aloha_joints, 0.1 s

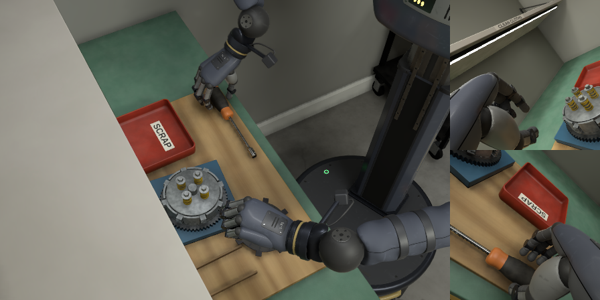R joints -23 80 -37 127 -8 -55 105, 308 -374 40, 1 1 -100, 93 -36 0, 43, tips 15 18 125, 21 76 126, 3 75 126, -13 75 121, -27 77 109. L joints 50 14 -58 62 117 -39 -75, 612 -91 181, 15 -60 -79, -19 76 -62, 13, tips 15 -27 124, 15 -66 125, 7 -43 74, -10 -40 66, -21 -39 60. Torso joints 857. Base. Camera 999 203 1117, -44 -36 -82, -63 78 0
[0.878, 0.246, -1.018, 1.090, 2.040, -0.686, -1.314, 0.13, 0.015, -0.027, 0.124, 0.015, -0.066, 0.125, 0.007, -0.043, 0.074, -0.010, -0.040, 0.066, -0.021, -0.039, 0.060, -0.393, 1.397, -0.638, 2.220, -0.135, -0.955, 1.837, 0.45, 0.015, 0.018, 0.125, 0.021, 0.076, 0.126, 0.003, 0.075, 0.126, -0.013, 0.075, 0.121, -0.027, 0.077, 0.109, 0.857, 0.000, 0.000, 0.000]

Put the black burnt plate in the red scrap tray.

[0.878, 0.246, -1.017, 1.090, 2.040, -0.687, -1.315, 0.13, 0.015, -0.027, 0.124, 0.015, -0.066, 0.125, 0.006, -0.043, 0.074, -0.010, -0.040, 0.066, -0.021, -0.039, 0.060, -0.403, 1.465, -0.623, 2.275, -0.107, -0.973, 1.870, 0.44, 0.015, 0.018, 0.125, 0.021, 0.076, 0.126, 0.003, 0.075, 0.126, -0.013, 0.075, 0.121, -0.028, 0.077, 0.109, 0.857, 0.000, 0.000, 0.000]
